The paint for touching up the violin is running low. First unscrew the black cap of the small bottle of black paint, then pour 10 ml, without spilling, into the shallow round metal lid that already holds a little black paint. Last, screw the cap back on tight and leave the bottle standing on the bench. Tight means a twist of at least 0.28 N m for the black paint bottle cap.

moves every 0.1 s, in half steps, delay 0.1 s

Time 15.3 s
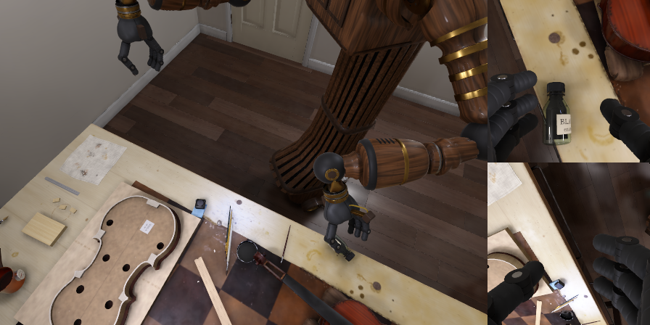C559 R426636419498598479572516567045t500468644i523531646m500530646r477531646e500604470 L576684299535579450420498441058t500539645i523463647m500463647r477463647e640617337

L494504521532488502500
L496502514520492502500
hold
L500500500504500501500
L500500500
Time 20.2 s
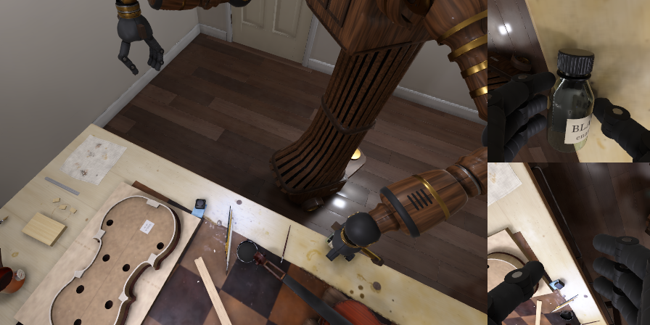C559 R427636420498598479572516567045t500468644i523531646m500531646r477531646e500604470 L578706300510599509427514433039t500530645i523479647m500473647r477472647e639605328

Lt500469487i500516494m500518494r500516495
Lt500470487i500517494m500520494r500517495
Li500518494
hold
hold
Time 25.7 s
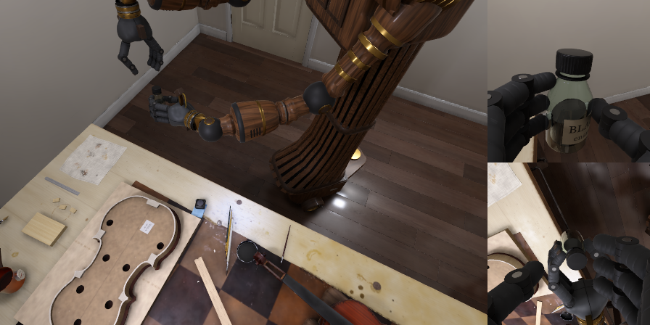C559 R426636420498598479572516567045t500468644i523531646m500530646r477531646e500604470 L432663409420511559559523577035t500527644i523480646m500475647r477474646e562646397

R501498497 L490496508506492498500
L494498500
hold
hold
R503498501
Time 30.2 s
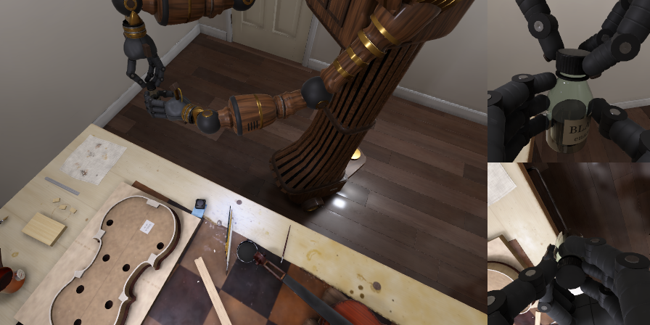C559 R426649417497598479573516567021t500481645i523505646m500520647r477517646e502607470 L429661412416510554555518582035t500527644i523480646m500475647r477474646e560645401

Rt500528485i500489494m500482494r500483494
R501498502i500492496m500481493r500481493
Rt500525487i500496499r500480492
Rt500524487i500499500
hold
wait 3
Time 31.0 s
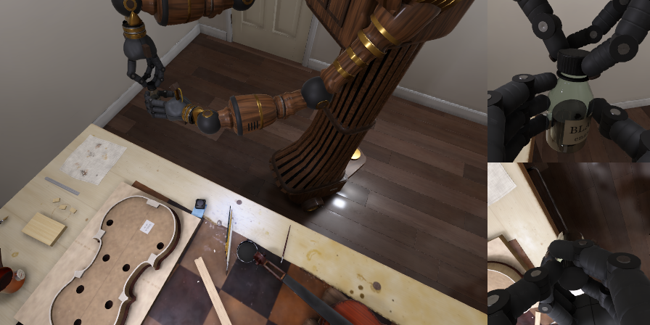C559 R426649417497598480573516567016t500486643i523493640m500520646r477518647e502607470 L429661412416509554555518582035t500528644i523481646m500475646r477475646e561646401

R500498500499488503500
R500498500499476504500
R499498498500470506500
R500496500501466508500 L503498501t500470489i500517494m500518494
R500496500501466508500
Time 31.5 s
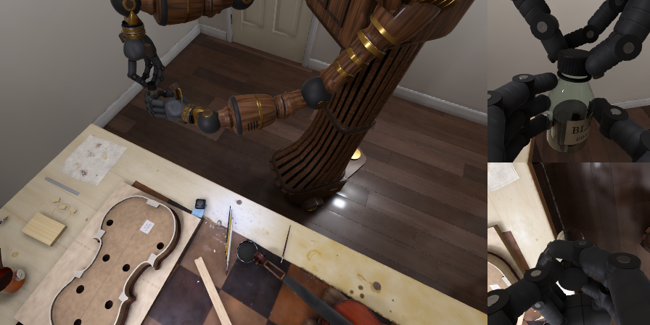C559 R426649417498598479559518578015t500486643i523493640m500519646r477518647e501606470 L429661412416509554555518582035t500528645i523481645m500476646r477475646e561646401

R499498496501466508500
R498498494501468508500
R497498497501472508500t500523488m500481493r500480491 Lt500468487i500515494m500516495r500514496
R499496498500472506500 L502500499
R500496500500472506500
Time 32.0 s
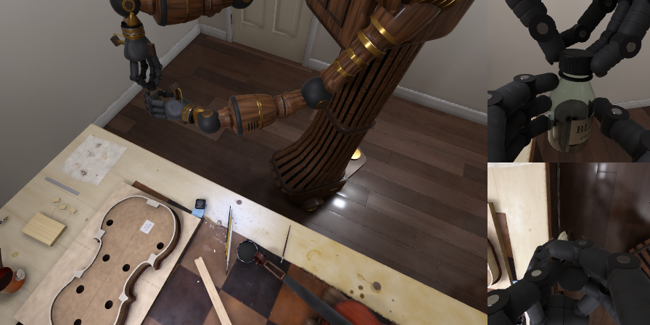C559 R425649416497598479534521592015t500486643i523493640m500519646r477517646e501605470 L429661412416509553554518582036t500530645i523482645m500477645r477476645e561646401

R500496500500472506500
R500496500500472506500
R500496500500474506500
R499496498500476506500
R500496500501484504500
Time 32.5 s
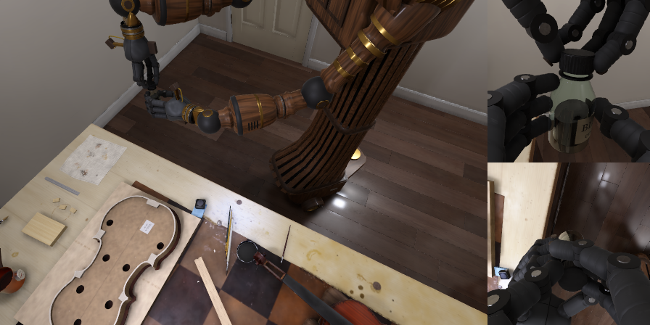C559 R425649416498598479510521597015t500486643i523493640m500519646r477517646e501604470 L429661412416509553554518582035t500530645i523483644m500478645r477477645e561646401

hold
hold
Lt500467486i500513496m500514497r500512497
R500496500501496502500
R501496497499488504500
R501496497499478504500t500522489r500479491
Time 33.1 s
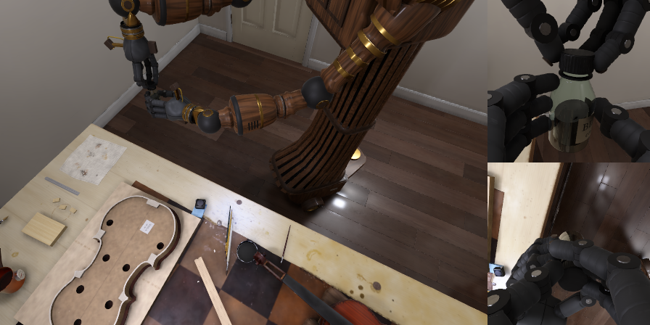C559 R425649416497598479505521598015t500486643i523493640m500519646r477517646e501604469 L429661412416509553554518582035t500529645i523483645m500477645r477477645e561646401

R502496499499474504500m500481492r500480492
R502496499502476506500
R502498499501484504500
Rr500479491
hold
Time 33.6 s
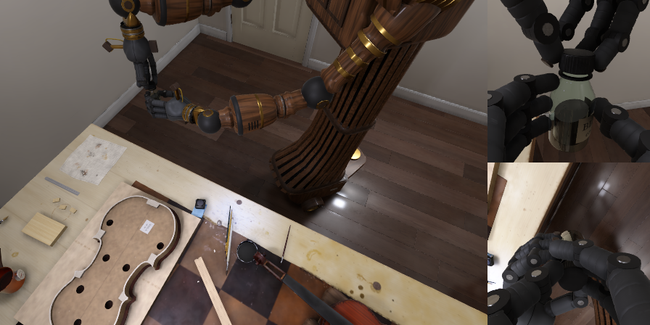C559 R425648415498598479488521597015t500486643i523493640m500519646r477517646e501604469 L429661412415509553553518583035t500529645i523483645m500477645r477477645e561646401

hold
R500496500501488504500
R502496499500478506500
R504494499500474506500 L503496501
R504496499501476504500 L503498501
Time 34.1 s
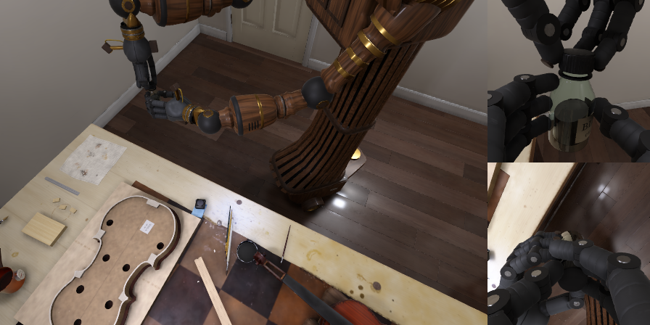C559 R425648415497598479479520596014t500486643i523493640m500518646r477517646e501604469 L429661411416509553554518583035t500529645i523482645m500477645r477477645e561646401

R498496501501486502500 L499500503
hold
R499498503
hold
R504496501501496502500
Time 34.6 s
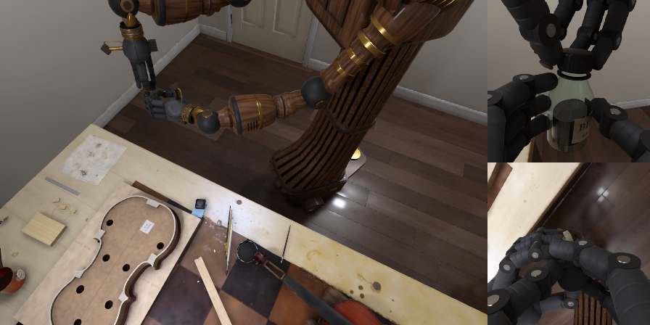C559 R425648415498598479470520594015t500486643i523493640m500518646r477517646e501603469 L429662412416509554555518582035t500528645i523481645m500476646r477476646e561645401

R506496498500480506500
R504496494501460508500
R504496494502442512500
R507496496501426516500
R510496497502412518500t500522490r500478490
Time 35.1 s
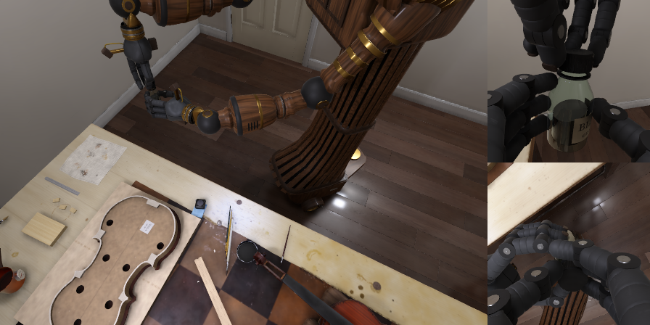C559 R426648414497598479439515578015t500486643i523493640m500518646r477517646e501604469 L429661412416510554555518582035t500528645i523481646m500476646r477476646e561646401

R511494496502406520500
R511494496503402522500
R512496498503402522500
R511498501502402520500
R509498503502402520500
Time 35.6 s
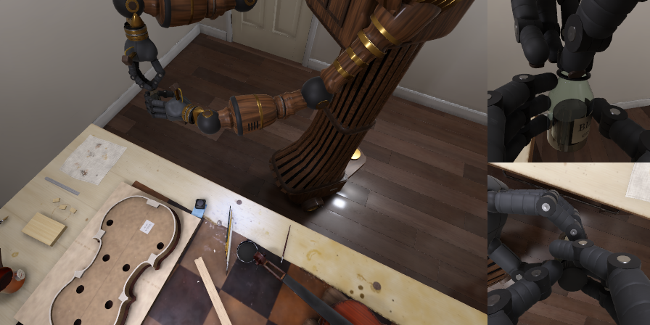C559 R429648413497598479400497500015t500486644i523493640m500518646r477517646e503606468 L429661412416509554555518582035t500528645i523481646m500476646r477475646e561646401

R508498506503402522500
R509498508503402522500
R509498508503400522500
R507498508503400522500
R505498509504402520500
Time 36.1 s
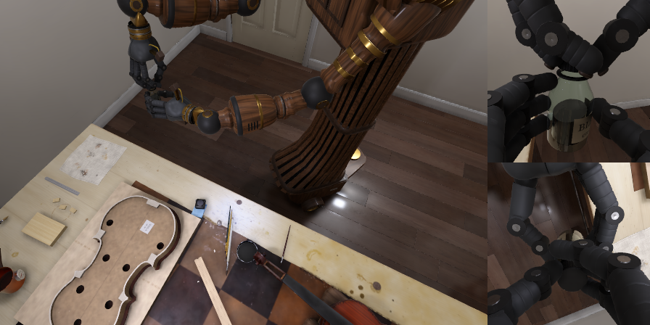C559 R431648415497598479443481420015t500485644i523493640m500518646r477517646e505610468 L429661412416509554555518582035t500528645i523481646m500476646r477475646e561646401

R501500510504402520500
R501498510503402522500 L501498502
R501496510501402523500
R498496507502400520500
R493498504502400520500
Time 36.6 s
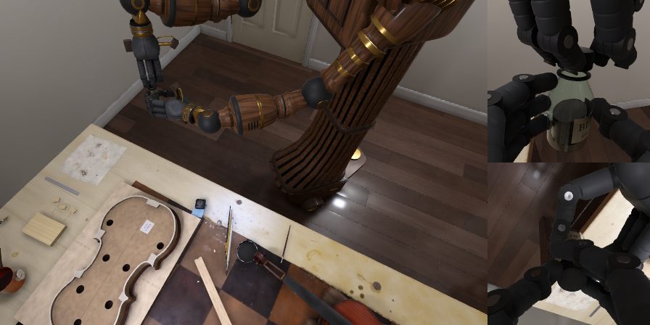C559 R431648418497598479534481408015t500485644i523493640m500518646r477517646e506612469 L429661412416509554555518582035t500528645i523481645m500476646r477475646e561646401

R493498504502402520500
R493498504503402522500
R493496504503402522500
R493494504502402520500
R493494504502410518500
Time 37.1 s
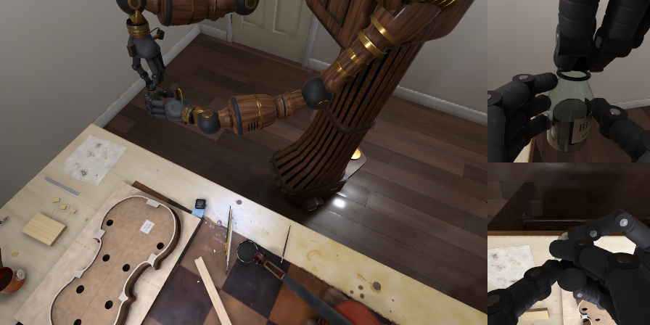C559 R428648419497598479596497473015t500485644i523493640m500518646r477517646e504610470 L429661411416509554555518582035t500528645i523481646m500476646r477475646e561646400

R494496502502422518500
R496500499501438515500
R497498499501456510500 Lm500517495r500515495
R500498500501476504500
R502498499501492502500m500484494r500477490
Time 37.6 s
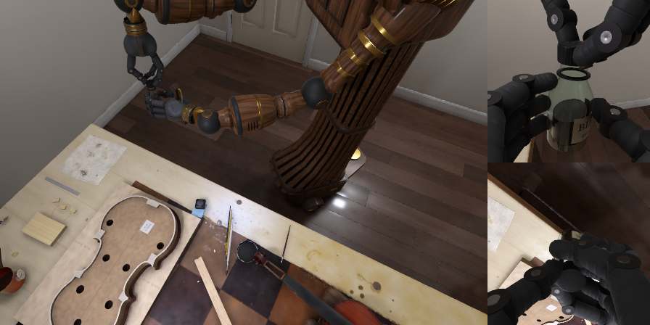C559 R427648419497598479594510532014t500485644i523493640m500517645r477517646e503609470 L429661412416510554555518582034t500528645i523481646m500476646r477475646e561646401

hold
hold
R501488502
R502476506
R501460510
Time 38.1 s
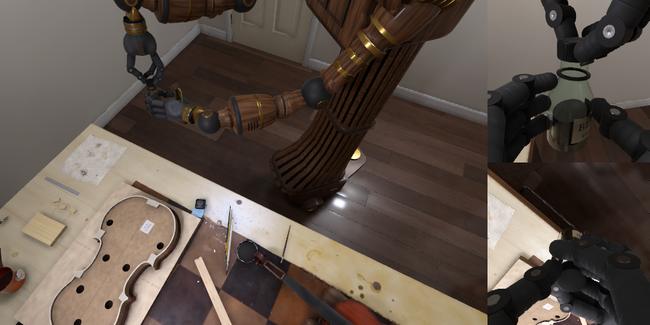C559 R427646419497598479594510533014t500485644i523493640m500517645r477517646e503608470 L429661412416509554555518582034t500528645i523481646m500476646r477476646e561646401

R502454512 L501498497
R501458508 L508500487499496496500
R502470506t500520491i500501501m500485495r500478490 L516502472497492490500
R501484504t500514494i500504502m500489496r500481492 L528508451501484483500
Rr500482492 L537512431503476476500
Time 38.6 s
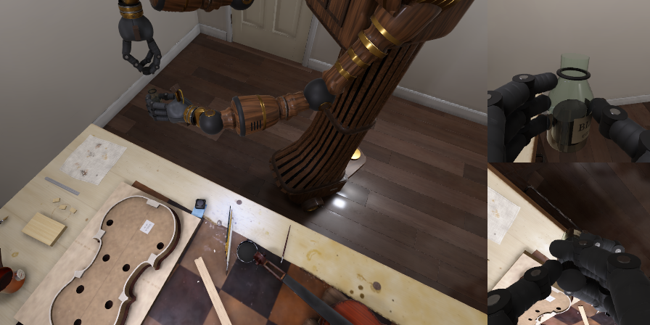C559 R427636421497598479594510533014t500485644i523494640m500517646r477517646e501607470 L431662407415514550552516584034t500528645i523481646m500476646r477476646e563647400

L542514423505472471500
L544514423507470468500
L547516424508470468500
R500498500 L545516424509468470500
R498500501 L545516426505466471500
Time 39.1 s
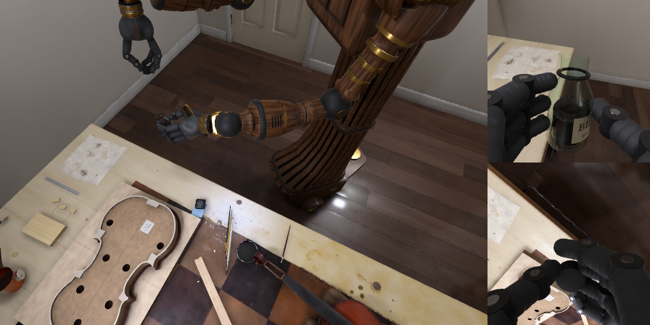C559 R427636421497598479594510533015t500484645i523497642m500517645r477516646e501606470 L443667385411537528530499596034t500528645i523481646m500476646r477476646e575652395

L549512425503466472500
L553510424503464472500
L557506423500462473500
L561506423498462473500
L564504425496462476500
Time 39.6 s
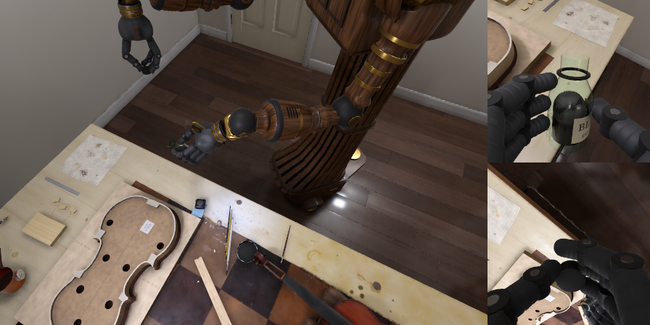C559 R427636421497598479594510533015t500484645i523497642m500517645r477516646e501606471 L457671364419559500495493600034t500528645i523481646m500476646r477476646e584654390

L562504427494460477500
L561504430495458478500
L559504430495458478500
L561506434495458478500
L559508437496458480500
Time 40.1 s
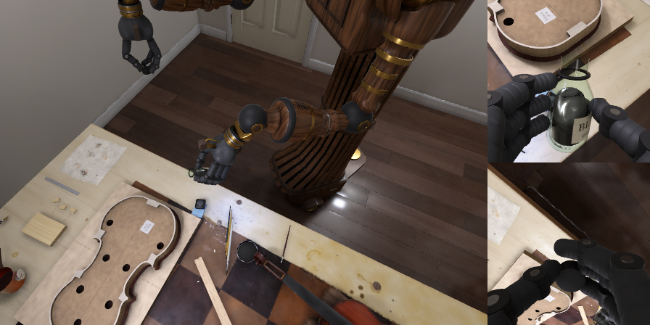C559 R427636421497598479594510533015t500484645i523497642m500517645r477516646e501606470 L475672343439573470458502591034t500528645i523481646m500476646r477476646e589654384

L558512439496456482500
L557514442497454484500
L554516447497454484500
L551520450497454484500
L548522453498454486500
